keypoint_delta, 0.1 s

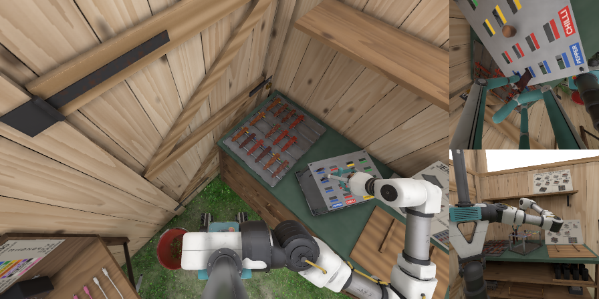R 455 806 233, -12 90 41, -72 21 -67, 44, tips 0 -19 200, -38 -22 122, -20 12 200. Base. Camera 1033, -1 91 42, 100 1 0

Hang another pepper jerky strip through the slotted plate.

R498527505492509480514501499t500502499i500500500m503497499 B500500500
